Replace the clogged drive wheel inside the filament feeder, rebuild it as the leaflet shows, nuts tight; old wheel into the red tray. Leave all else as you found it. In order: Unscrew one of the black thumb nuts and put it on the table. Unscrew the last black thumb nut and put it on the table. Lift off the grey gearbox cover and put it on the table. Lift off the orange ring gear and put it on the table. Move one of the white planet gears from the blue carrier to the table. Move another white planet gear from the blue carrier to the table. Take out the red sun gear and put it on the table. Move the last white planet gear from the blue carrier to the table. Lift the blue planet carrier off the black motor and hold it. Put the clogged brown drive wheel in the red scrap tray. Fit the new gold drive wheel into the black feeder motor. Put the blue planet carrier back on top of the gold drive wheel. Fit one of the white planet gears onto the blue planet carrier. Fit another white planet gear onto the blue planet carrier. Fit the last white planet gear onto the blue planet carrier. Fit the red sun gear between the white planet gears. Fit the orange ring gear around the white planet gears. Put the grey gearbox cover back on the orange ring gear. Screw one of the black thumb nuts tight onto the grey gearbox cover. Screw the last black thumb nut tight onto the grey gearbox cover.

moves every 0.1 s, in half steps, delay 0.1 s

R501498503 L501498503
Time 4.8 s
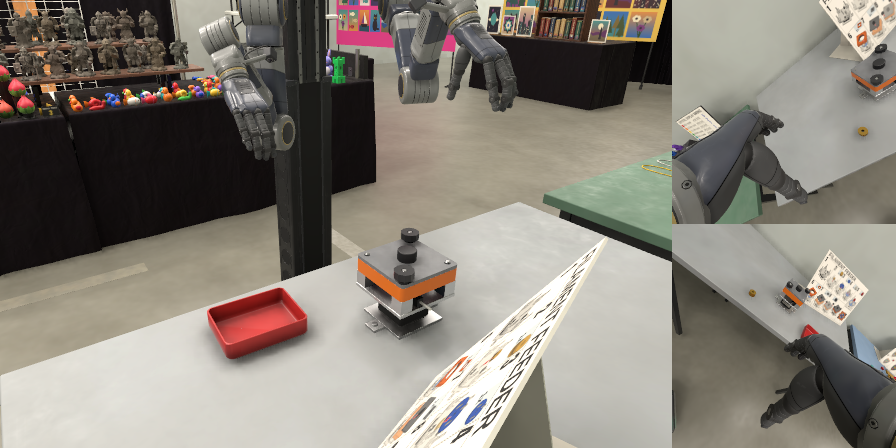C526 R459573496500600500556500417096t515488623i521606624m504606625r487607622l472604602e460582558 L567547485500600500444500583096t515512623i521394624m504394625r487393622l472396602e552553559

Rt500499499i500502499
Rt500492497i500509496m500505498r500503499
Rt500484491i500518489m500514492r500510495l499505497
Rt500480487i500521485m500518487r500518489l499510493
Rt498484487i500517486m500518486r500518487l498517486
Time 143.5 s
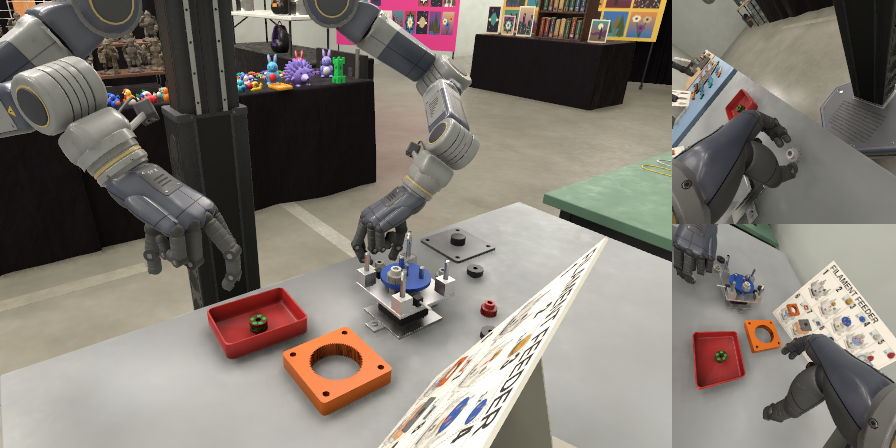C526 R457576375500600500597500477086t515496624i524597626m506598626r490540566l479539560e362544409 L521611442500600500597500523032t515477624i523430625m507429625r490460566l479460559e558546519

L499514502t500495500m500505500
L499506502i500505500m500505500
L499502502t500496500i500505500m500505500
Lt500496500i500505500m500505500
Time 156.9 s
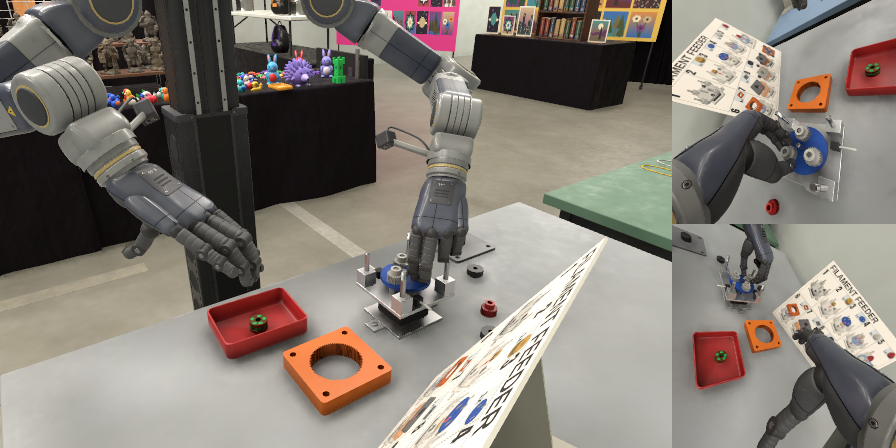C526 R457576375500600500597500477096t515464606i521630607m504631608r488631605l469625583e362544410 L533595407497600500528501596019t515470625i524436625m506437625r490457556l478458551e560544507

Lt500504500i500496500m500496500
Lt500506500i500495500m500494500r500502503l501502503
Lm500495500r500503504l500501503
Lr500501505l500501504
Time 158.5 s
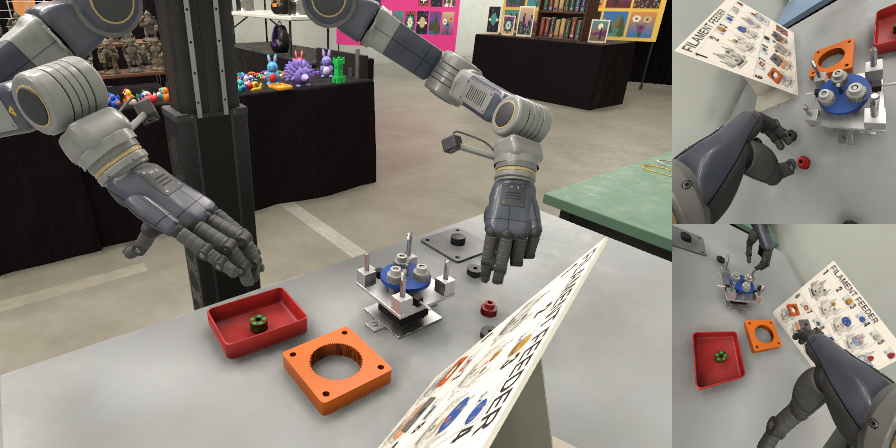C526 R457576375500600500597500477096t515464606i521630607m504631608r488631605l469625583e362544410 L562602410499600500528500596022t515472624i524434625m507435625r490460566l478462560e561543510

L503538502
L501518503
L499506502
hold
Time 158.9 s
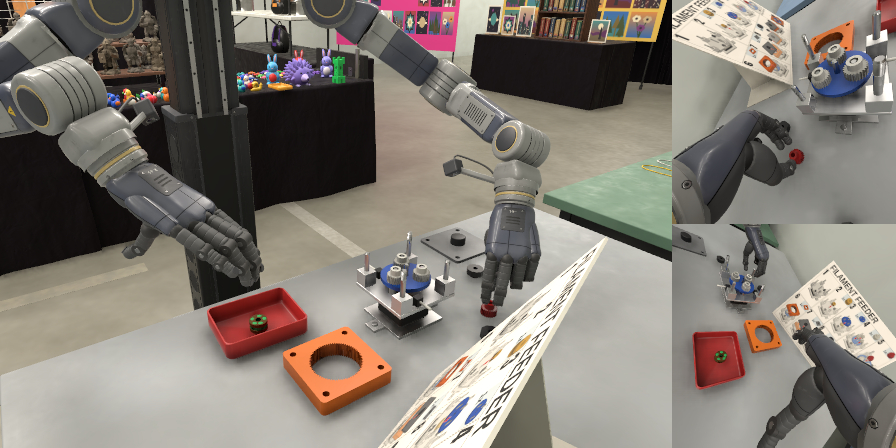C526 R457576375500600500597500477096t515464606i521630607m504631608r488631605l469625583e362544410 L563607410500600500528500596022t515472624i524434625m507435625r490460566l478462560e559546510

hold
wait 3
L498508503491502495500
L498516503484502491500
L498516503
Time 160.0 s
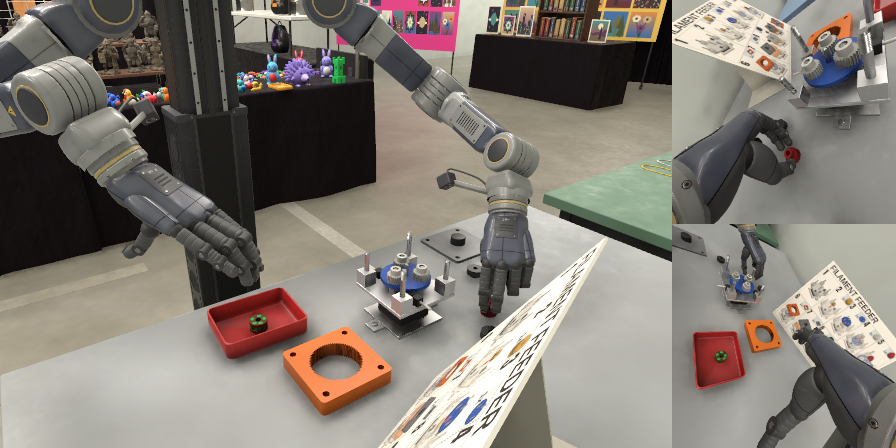C526 R457576375500600500597500477096t515464606i521630607m504631608r488631605l469625583e362544410 L563612410503600492529507595016t515469624i524438625m507438625r490460566l478462560e556550513

Lt500497500i500505500m500505500
Lt500497500i500505500m500505500
Lt500501500i500505500m500500499
Li500506500m500499499
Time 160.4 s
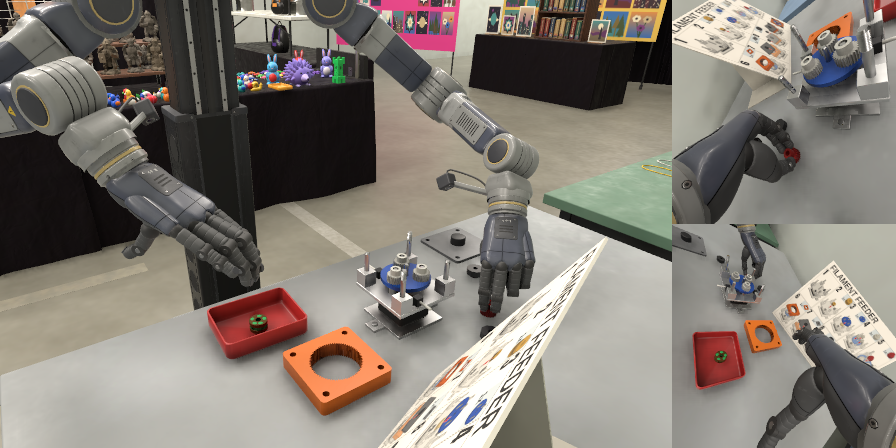C526 R457576375500600500597500477096t515464606i521630607m504631608r488631605l469625583e362544410 L563612410503600492529507595010t515468625i524443626m507442626r490460566l478462560e556550513

Lt500495499i499502499m500503499
R502498501t500503504i500494505m500496504r500495504l501497504 Lt501489498i499502499m499506499r500500497l501499498
R520500502500492500500t500511509i500487510m500488510r500488510l503490510 L499498502t501490498m499505499
R539500504500484500500t500512509m500488510r500488509l503490510 L499492502i499503499r500500497l501500497
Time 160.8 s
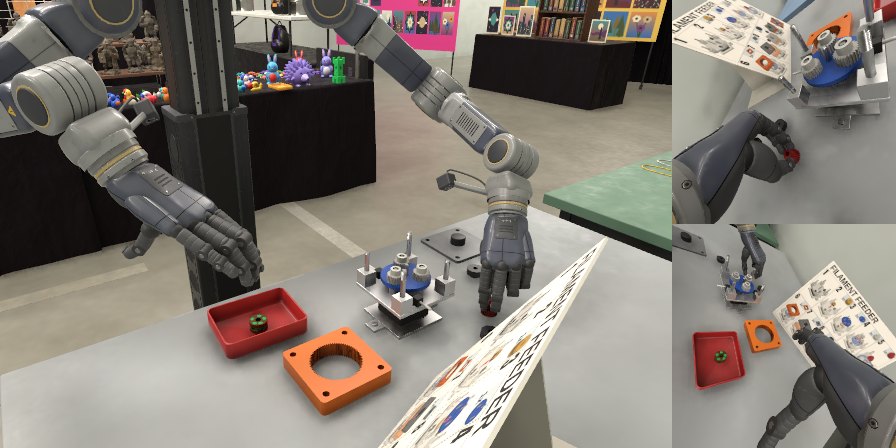C526 R458576375500600500597500477096t515465608i521627610m504629610r488628607l470623586e364544408 L563612410503600492529507595008t515467624i524444626m506444625r490460565l479461559e556550513

R564504504500476500500i500494504m500494504r500495504l501496504 L500480500500504500500t501492498i499505498m500504498r500500497l501500497
R583508504500468500500t500502502r500497502l500498502 L499466502501508498500t501490497i499506497m500505498r500500497
R592516504500464500500t500498498i500497501m500499499 L493444501500516500500r500500497l500500498e522470498
R591522506498464499500t500498499i500499501m500498502 L486422501500522500500r500500497l500500498
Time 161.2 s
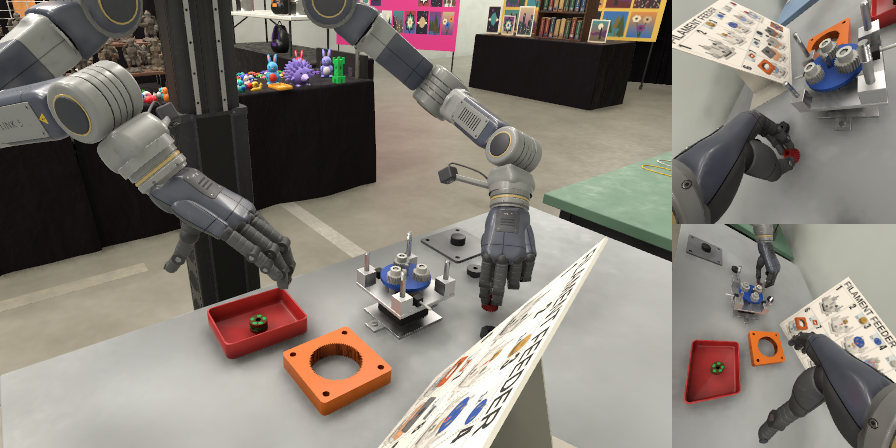C526 R473578375499600501600501498096t515476616i521618616m504620617r488619614l471616593e378542395 L562606410503600492533506594007t515466624i524445625m506444625r490460561l479461555e558547513

R587534506499464497500t500501500 L469410501500526500500t502489496l500500498
R579546506499464497500i500501500m500501500e584498470 L453412501500528500500t502488496i498506498m500506497r500499497l500499498
R568562506499464497500t500508503i500496502m500498500 L436424500500528500500t502487496i498507498m500507497l500499498
R555572504498464499500t500501501i500499500m500499500 L420440498500528500500e514476480
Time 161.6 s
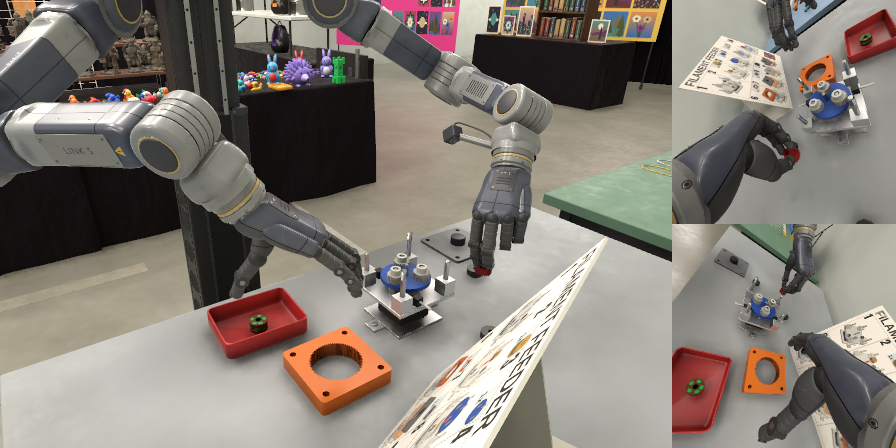C526 R492587376500600501596500526096t515476616i521617617m504619618r488618615l471615594e396542389 L555588410502600491552506585006t515466624i524444625m506444625r490460558l479460553e563540511

R537578503498464499500t501499501i500501500m500499501 L410460497500528500500r500499499l500499499e509484475
R522576501499468497500t500497500 L404480498501528503500e503492470
R509562500499476497500 L413502499501526503500
R501542503498484499500 L431518500500522500500r499499499l500499499
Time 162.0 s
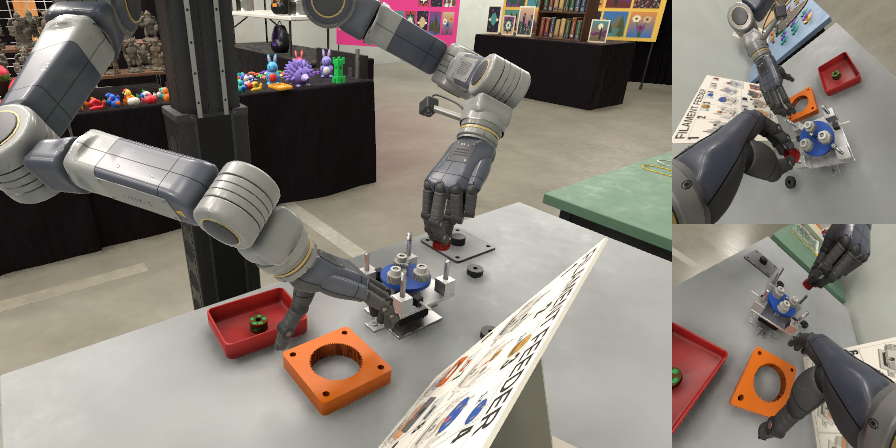C526 R500604377500600501587500550096t515477617i521617618m504617619r488618615l471615594e409545389 L535581409500600491569507573006t515466624i524444625m506444625r490459557l478459551e564538506

R499520502500492500500 L459526500500516500500
L483526502500510500500
L495518501
R499498502 L499506502500502500500
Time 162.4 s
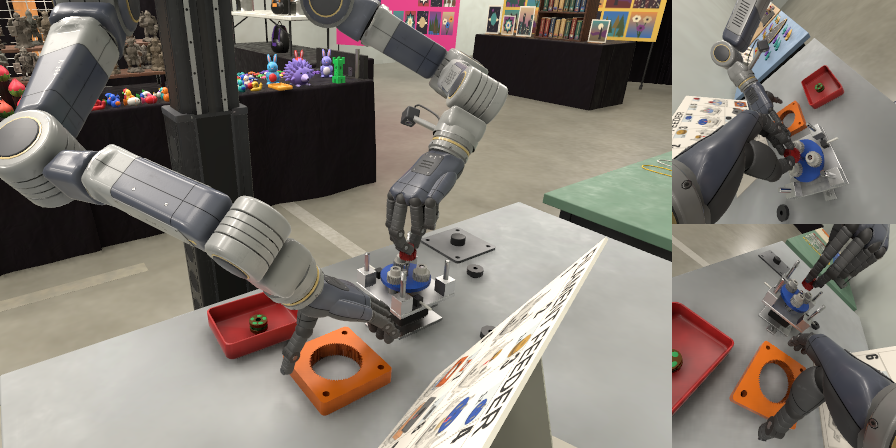C526 R500608377500600501584500555096t515476617i521617618m504617619r488618615l471615594e411546390 L528586409499600492576506565006t515466624i524444625m506444625r490458556l478458551e562540504

hold
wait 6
L497498501
R497498501
hold
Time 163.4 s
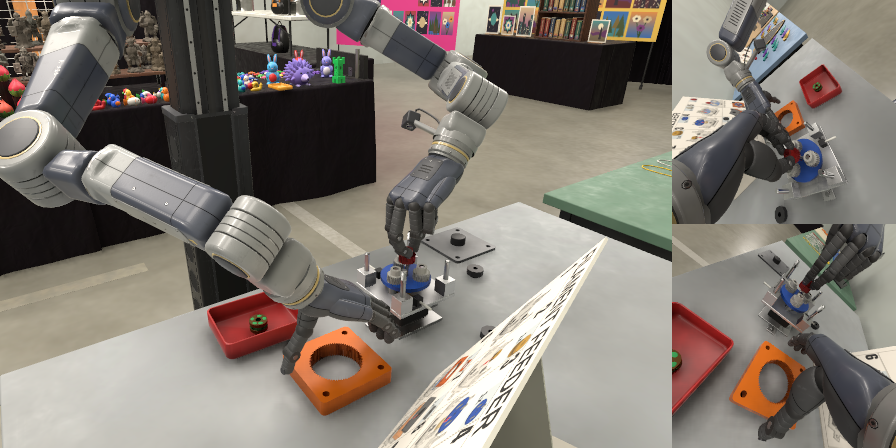C526 R500608377500600501584500555096t515476617i521617618m504617619r488618615l471615594e411546390 L528586409499600492576506564006t515466624i524444625m506444625r490458556l478458551e562540503

L497500501
hold
hold
L499500502497500501500
L497502501496500500500
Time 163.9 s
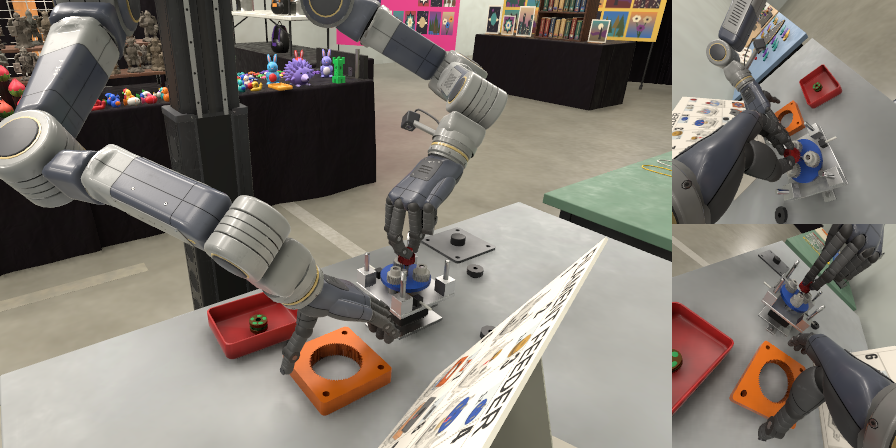C526 R500608376500600501584500555096t515476617i521617618m504617619r488618615l471615594e410546390 L527587409499600491576507564006t515466624i524444625m506444625r490458556l478458551e562541504

L497504501
L499506502
L499508502
L499508502
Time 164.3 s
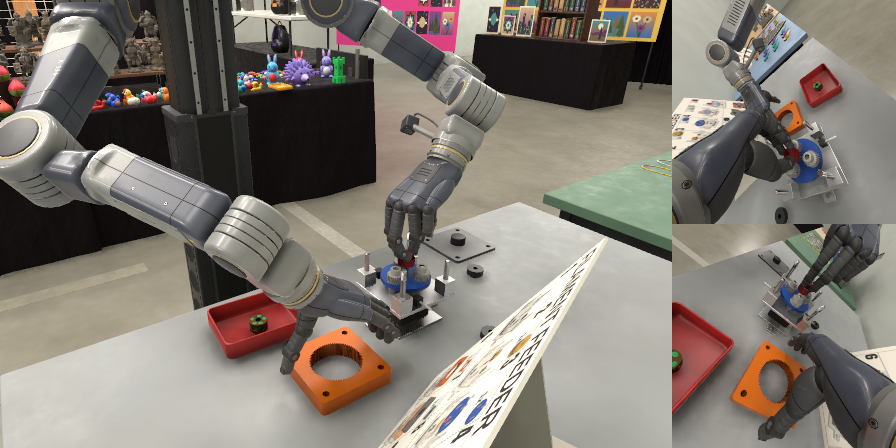C526 R500608377500600501584500555096t515476617i521617618m504617619r488618615l471615594e410546390 L527588408499599490576507564006t515466624i524444625m506444625r490458556l478458551e561542504

L499512502
L499514502
L499514502
L497510501t501490497i499506498m500505497r500499500
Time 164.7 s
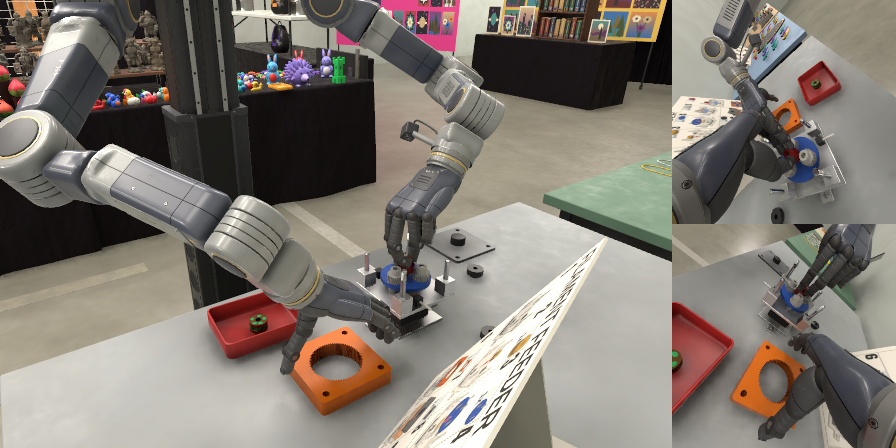C526 R500608377500600501584500555096t515476617i521617618m504617619r488618615l471615594e410546390 L527591408499599490576507564006t515466624i524444625m506444625r490458556l478458551e560543504

L497506501t500497499i500502499m500502499
L499502502t500501500i500499500m500499500r500501500
L499500502t500502500i500497500m500498500r500501500e504496498
Lt500503500i500496500m500496500e504494498
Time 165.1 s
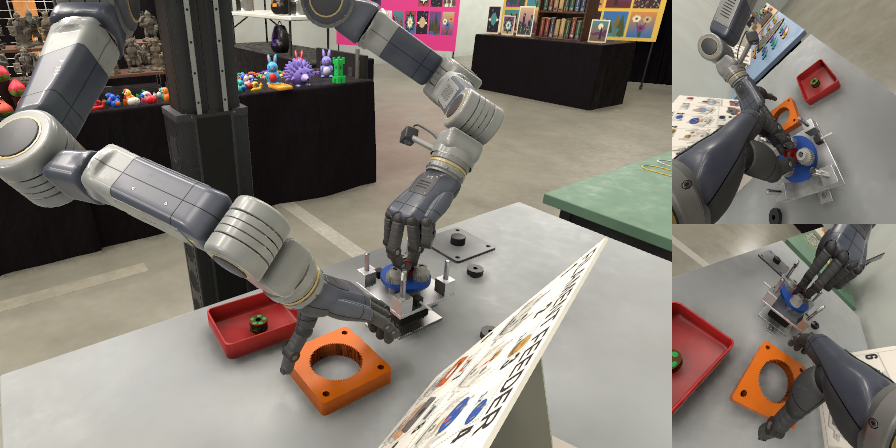C526 R500608377500600501584500555096t515476617i521617618m504617619r488618615l471615594e410546390 L527592408499599490576507564010t515468624i524443626m507443625r490458556l478458551e560544504

Lt500503500i500496500m500496500
Lm500496500
Lt501500500m500498500
Lt500499500
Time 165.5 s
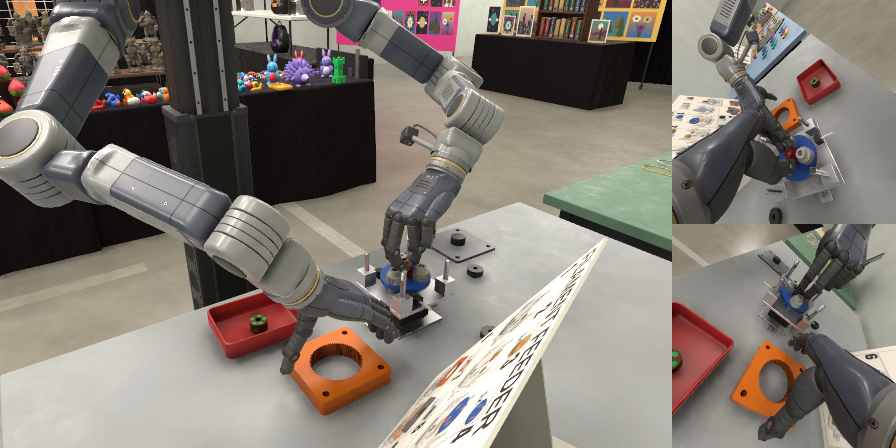C526 R500608377500600501584500555096t515476617i521617618m504617619r488618615l471615594e410546390 L527592408499599490576507564016t515471624i524440625m507439625r490458556l478458551e560543504

R499502502 Lt500499500
R499512502498498499500 Li499499500
R498522503 Lm500499501
R498524503
